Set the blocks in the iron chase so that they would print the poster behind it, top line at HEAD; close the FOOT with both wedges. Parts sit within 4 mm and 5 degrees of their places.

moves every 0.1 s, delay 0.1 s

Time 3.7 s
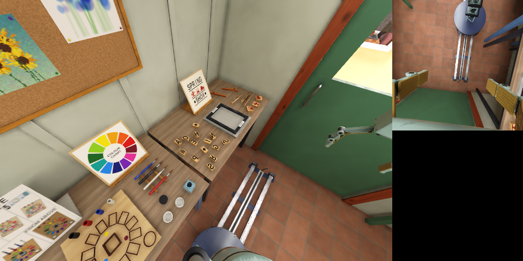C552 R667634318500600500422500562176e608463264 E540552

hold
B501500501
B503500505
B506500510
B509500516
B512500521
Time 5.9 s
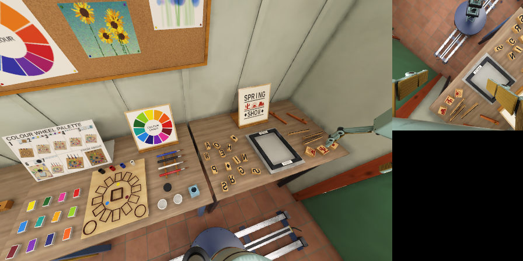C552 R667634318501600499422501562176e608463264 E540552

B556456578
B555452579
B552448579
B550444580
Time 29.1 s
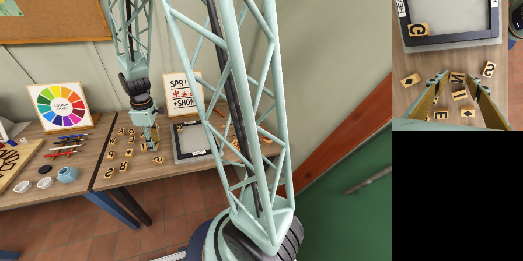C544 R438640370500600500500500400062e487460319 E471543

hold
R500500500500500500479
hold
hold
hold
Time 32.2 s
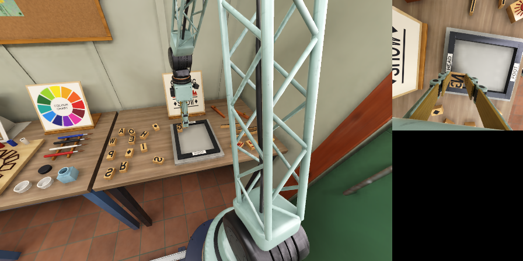C544 R478627403500600500524500403049e510458328 E471543

R500501500
R500504500
R500508500
R500511500
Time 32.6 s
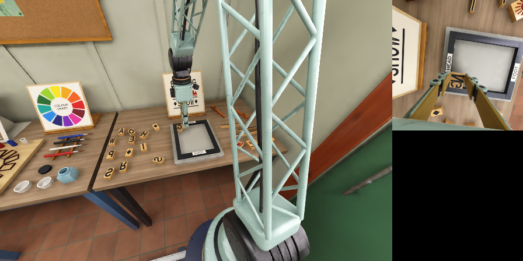C544 R478629403500600500524500403049e510458329 E471543

R500512499
R499511499
R499508500
R499505500
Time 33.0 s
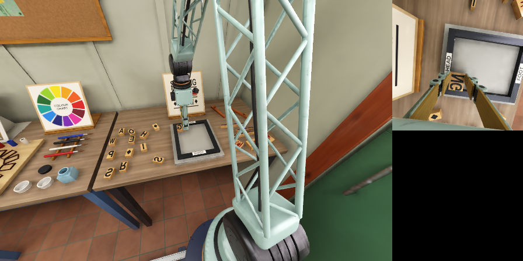C544 R478634403500600500524500403049e509460332 E471543

hold
hold
R500501500500500500513
hold
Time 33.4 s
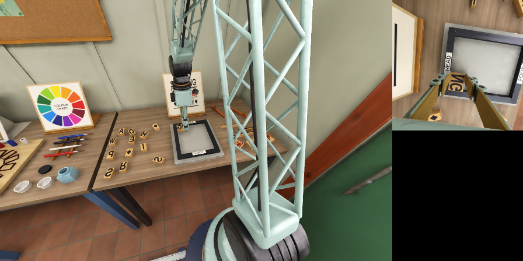C544 R478635403500600500524500403049e508460333 E471543

hold
hold
R500499500
R500493500
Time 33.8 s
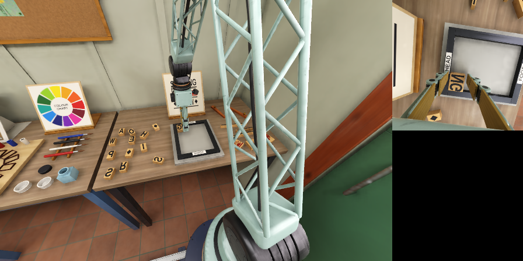C544 R478635403500600500524500403062e508460333 E471543

R498488499
R489487493500499500500
R478490486500498500500
R469494479500497500500
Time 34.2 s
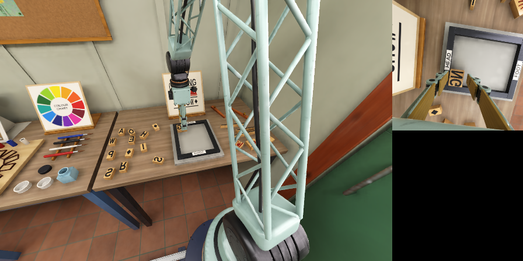C544 R474630401500600500525500403062e508459329 E471543

R463498475500497500500
R460500474499497500500
R460500473499496501500
R460501473499496501500
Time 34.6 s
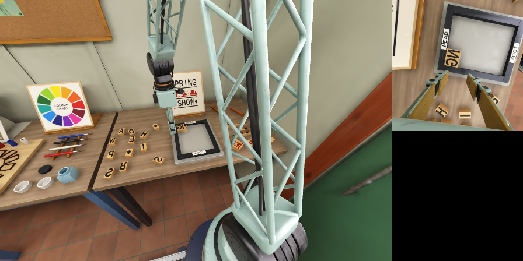C544 R458629390501600501529500404062e502457323 E471543

R460501473499496502500
R460501474498496502500
R461500473498496502500
R460501473499497502500
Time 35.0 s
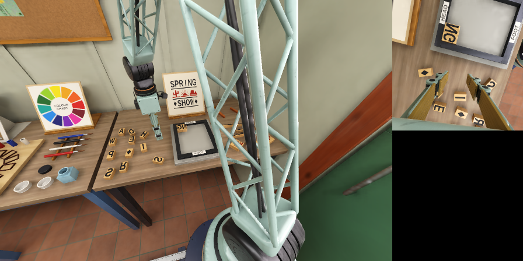C544 R441629378501600501535500406062e493457317 E471543

R462501474499497502500
R469504480498496502500
R477506485498496502500
R487509490498497502500
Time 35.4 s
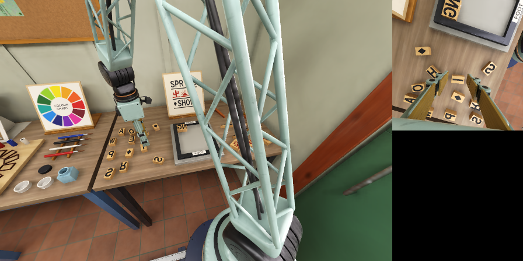C544 R426630368501600501540500408062e486459313 E471543

R494511495
R498511499499499501500
R500508500
hold
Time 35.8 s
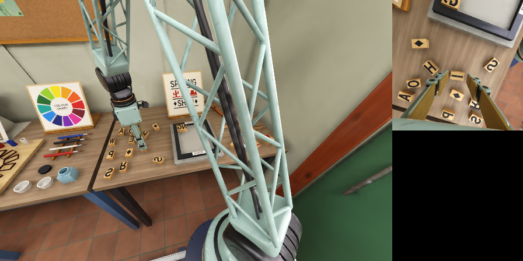C544 R424634366501600500542500409062e482460314 E471543

R500501500
hold
hold
R500504500
R500508500
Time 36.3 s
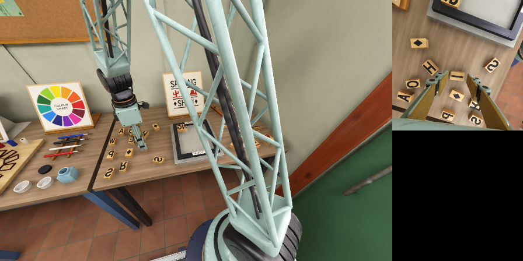C544 R424635366500600500542500409062e481461315 E471543

R499511501
R499510500
R500507500
hold
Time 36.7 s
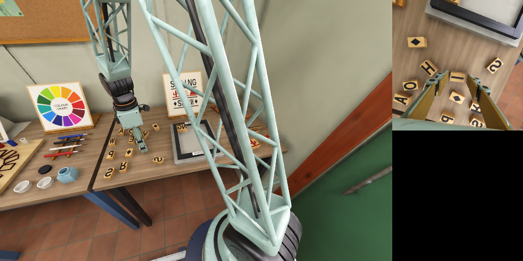C544 R424639366500600500542499409062e478463317 E471543

hold
hold
R500500500500500500479
hold
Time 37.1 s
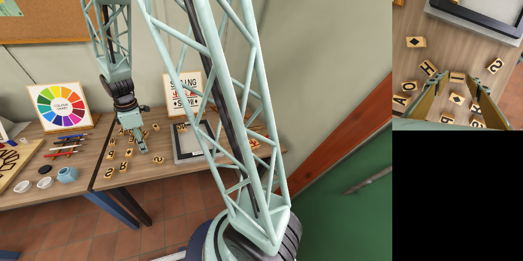C544 R424639366500600500542500409061e479463317 E471543

hold
hold
hold
hold
R500491500
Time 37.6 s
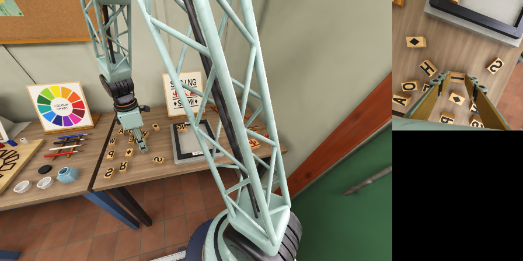C544 R424639366500600500542500409049e479463317 E471543

R501479501
R506467503500501500500
R513464508500502500500
R526470515499503500500
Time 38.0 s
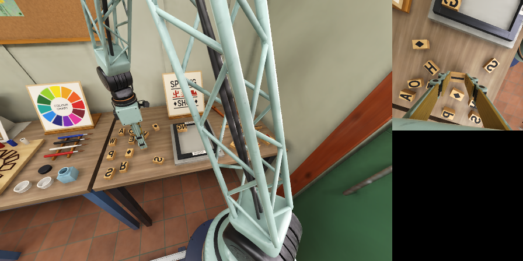C544 R425629367500600500541501409049e487457312 E471543

R535481522499503499500
R540492525499503499500
R542497525501503498500
R543500526501504498500
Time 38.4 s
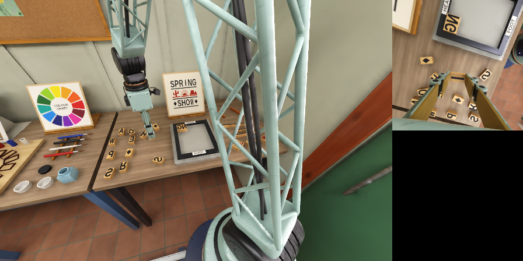C544 R438621375498600499538499408049e496455312 E471543

R542501525501504498500
R542501526501503498500
R542501526501503498500
R542500526501503498500
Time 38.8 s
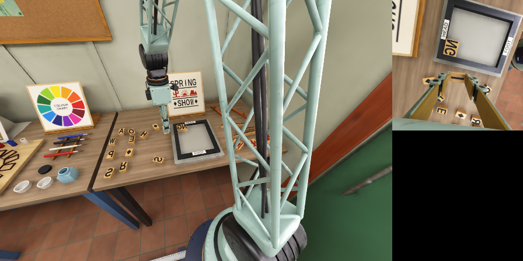C544 R456621387498600499533499406049e504455317 E471543

R542501526502503497500
R541501525502503497500
R539502523501504498500
R533504519501504498500
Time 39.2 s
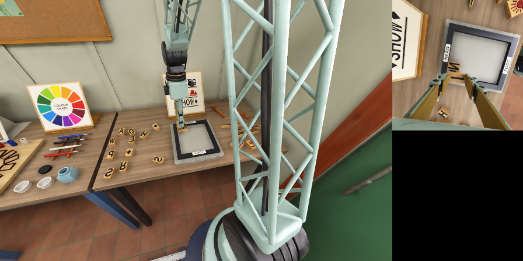C544 R476622399498600499528500404049e513455323 E471543

R524507515501503498500
R514510509501502497500
R507511504501501498500
R502510501501501499500
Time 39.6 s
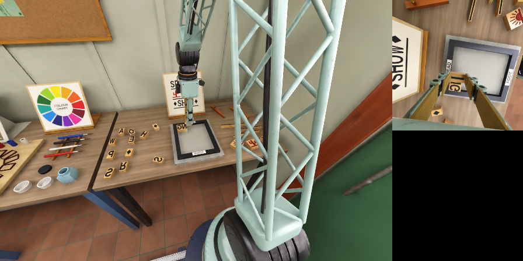C544 R485624405499600499524499403049e514456327 E471543

R501508500
hold
hold
hold
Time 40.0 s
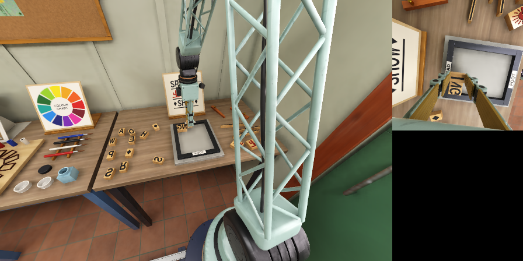C544 R485627405500600500524500403049e514457329 E471543

R500504500
R500508500
R500512500
R499512500
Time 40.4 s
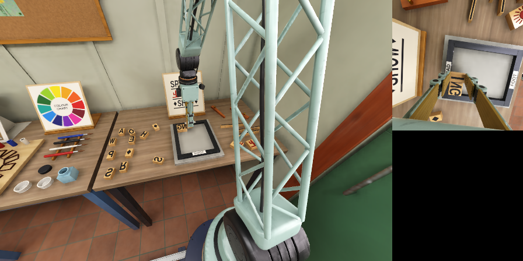C544 R485629405500600500523500403049e513458330 E471543

R499511500
R499508500
R499505500
R499502500
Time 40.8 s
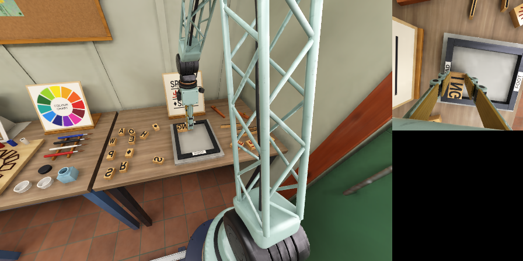C544 R485634405500600500523500403049e512460333 E471543

hold
hold
R500501500500500500513
hold
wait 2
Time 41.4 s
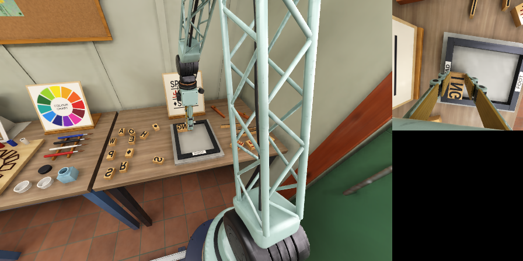C544 R485634405500600500523500403051e512460334 E471543

hold
hold
R500496500
R500490500
R495487495
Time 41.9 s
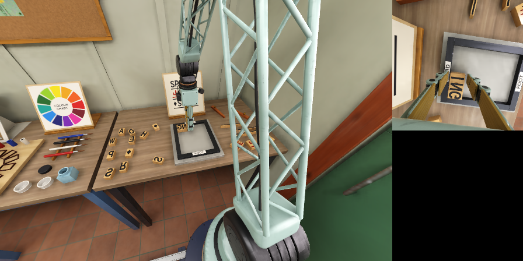C544 R485634405500600500523500403062e512460333 E471543

R485488487
R474492477
R466496470500501499500
R461500466
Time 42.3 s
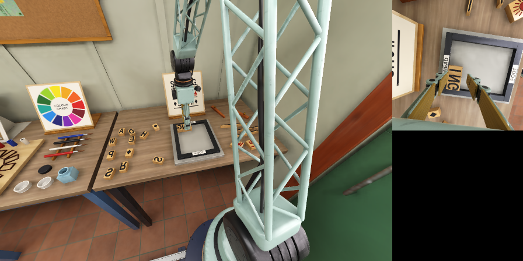C544 R479629399500600500523500403062e510457327 E471543

R460500465
R461500465
R460500464498501502500
R460500465
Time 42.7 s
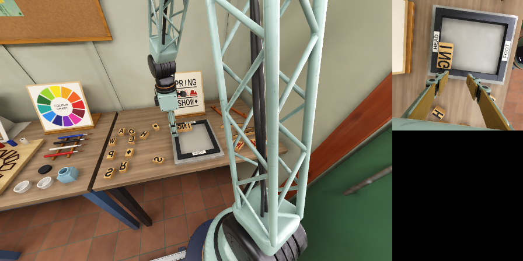C544 R462629384502600502522501403062e503455318 E471543

R460500465
R460500464
R461500464
R461500465498501502500
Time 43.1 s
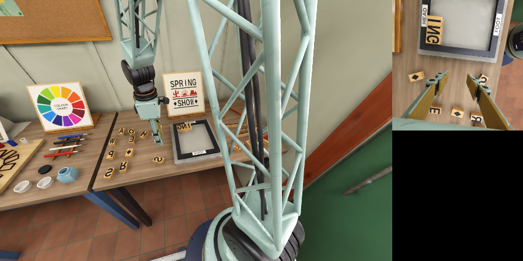C544 R445629368502600502521501402062e495455311 E471543

R460501465
R460501465
R460500465498500502500
R461500466
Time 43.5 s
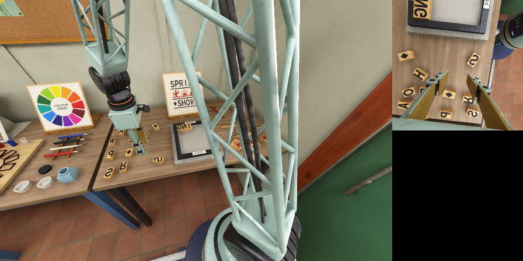C544 R428629353502600502520501402062e487455304 E471543

R463501468498501502500
R468503472
R475504478
R483507486
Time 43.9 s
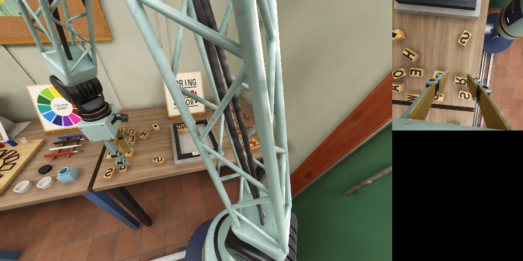C544 R412629339502600502519502402062e479457298 E471543

R491511492
R496512497
R499509499
R500505500
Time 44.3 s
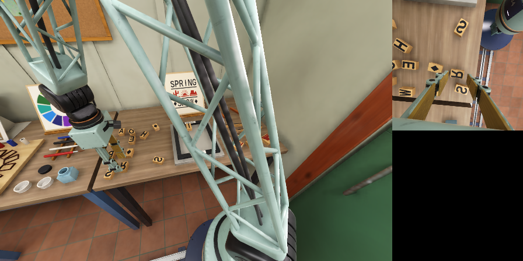C544 R407633334501600501519501402062e474459298 E471543

hold
hold
hold
R499504502
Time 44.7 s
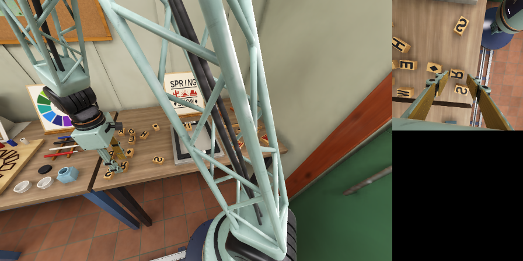C544 R407635334500600500519500402062e474459299 E471543

R499508503
R500511502
R500510500
R500506500
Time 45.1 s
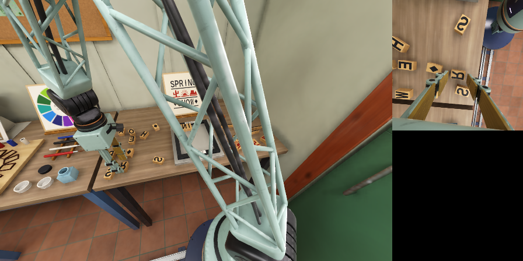C544 R407638335500600500519500402062e471461300 E471543

R500502500
hold
hold
R500500500500500500479
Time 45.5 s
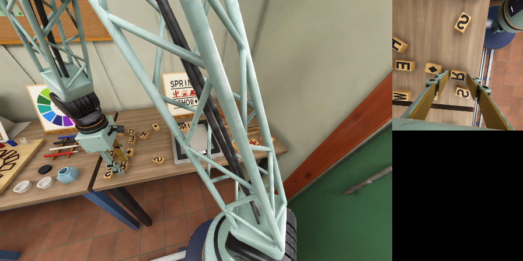C544 R407639335500600500519500402062e470461301 E471543

hold
hold
hold
hold
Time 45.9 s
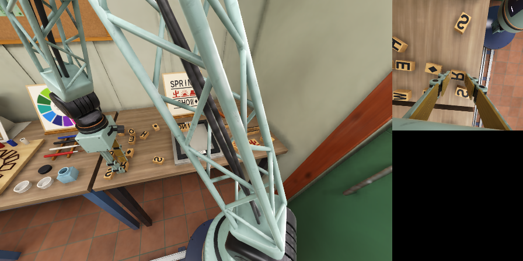C544 R407639335500600500519500402049e470461301 E471543

hold
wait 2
R500491500
R501481500500501500500
R502475500500506500500
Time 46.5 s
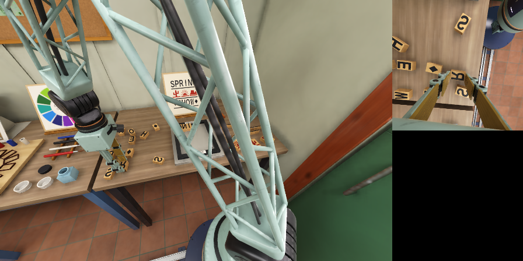C544 R407635335500600500519500402049e473459299 E471543

R503476502500512500500
R506477506499516500500
R511480510499518499490
R515486513499518499500
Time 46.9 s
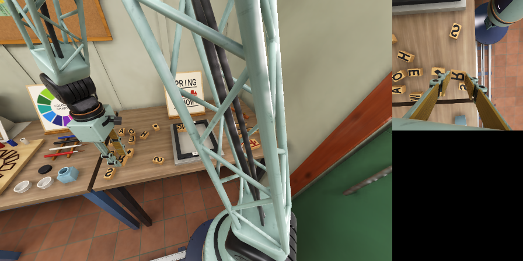C544 R409626337499600500500500400049e480456297 E471543

R517490514500518499500
R519493515501519499500
R520495516501519499500
R520497516501519499500
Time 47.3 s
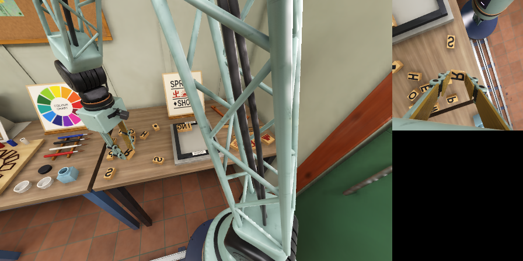C544 R417622343499600499471499404049e487454298 E471543

R520499516500519499500
R519500516501519499500
R519500517501518499500
R520500516501518499500
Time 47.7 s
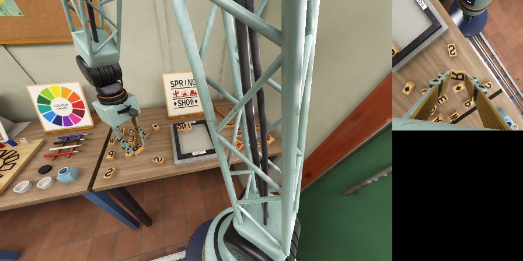C544 R427621352499600499442499419049e493453301 E471543

R520500516501519499500
R520500516501519499500
R520500516501519499500
R520500516500519499500
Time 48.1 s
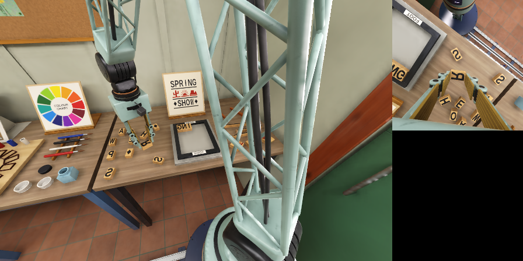C544 R434622358499600499423499437049e496452302 E471543

R519500516500518498500
R519500516501518498500
R519500516501519499500
R520500516501519499500
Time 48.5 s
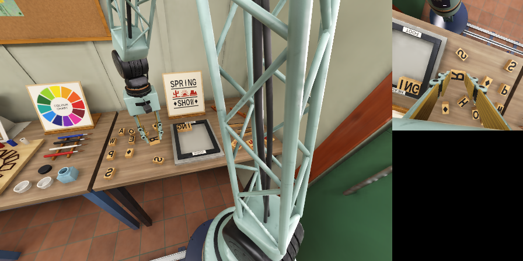C544 R443622365499600499408499461049e499452305 E471543

R520500516501518499500
R520500516501519499500
R520500516501519499500
R520500516501519499500
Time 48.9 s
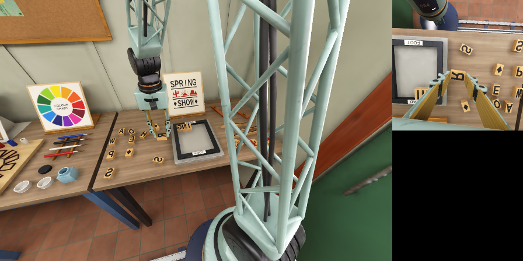C544 R452621372499600499401499490049e503452308 E471543

R520500516501518498500
R519500517500518498500
R519500517500519499500
R520500516501519499500
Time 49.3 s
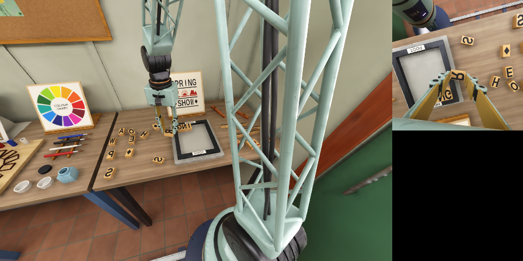C544 R461622381499600499403499522049e507452312 E471543

R520500515501519499500
R520500516501518499500
R520500516501518499500
R520500516501519499500
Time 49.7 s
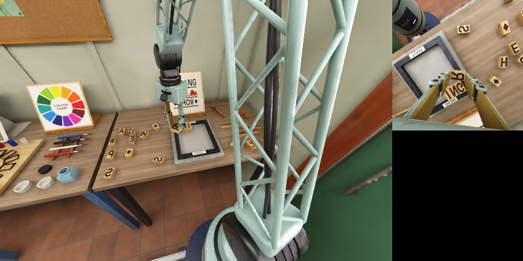C544 R469621387499600499411499546049e509453315 E471543

R520500516501519498500
R520500516500519498500
R519500516500519499500
R520500516501519499500
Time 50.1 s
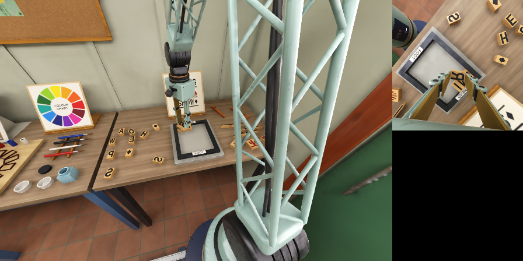C544 R479621395499600499431500573049e513454319 E471543

R520500516501518499500
R520501516501518499500
R520501516501519499500
R519503516501519499500
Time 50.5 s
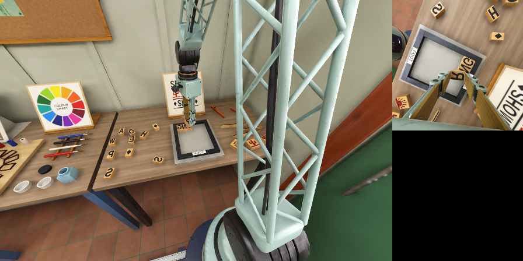C544 R486622401499600499452500588049e516454322 E471543

R517506515501518499500
R512510510500514498500
R506511504501509499500
R501509501501504499500
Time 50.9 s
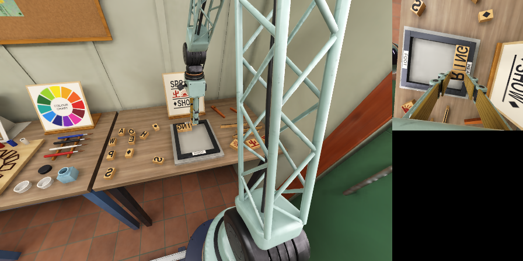C544 R493625407499600499475501597049e518456328 E471543

R500506500
R500504500
hold
hold
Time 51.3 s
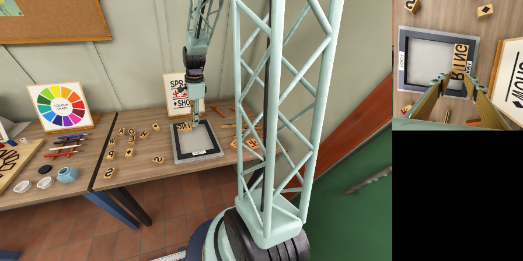C544 R493627407500600500477500597049e517457330 E471543

hold
R500503500
R500508500
R500512500
